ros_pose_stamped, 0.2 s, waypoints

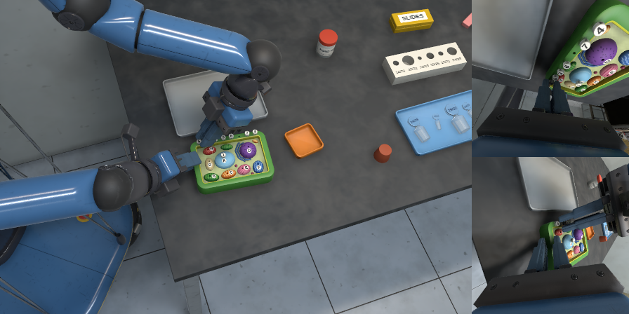R 442 170 37, 35 70 -63, 59 36 73, 16. L 456 226 52, -34 -36 -87, 73 -69 0, 9. Camera 651 -261 1004, -12 44 -89, 94 32 4
right_pose: {position: {x: 0.4415, y: 0.1702, z: 0.0372}, orientation: {x: 0.367, y: 0.824, z: 0.432, w: 0.022}}
right_gripper: {position: 0.0162}
left_pose: {position: {x: 0.4560, y: 0.2259, z: 0.0520}, orientation: {x: 0.888, y: 0.382, z: -0.236, w: 0.100}}
left_gripper: {position: 0.0094}

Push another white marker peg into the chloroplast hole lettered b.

right_pose: {position: {x: 0.4401, y: 0.1696, z: 0.0272}, orientation: {x: 0.367, y: 0.830, z: 0.420, w: 0.011}}
right_gripper: {position: 0.0150}
left_pose: {position: {x: 0.4575, y: 0.2256, z: 0.0512}, orientation: {x: 0.886, y: 0.386, z: -0.236, w: 0.098}}
left_gripper: {position: 0.0069}
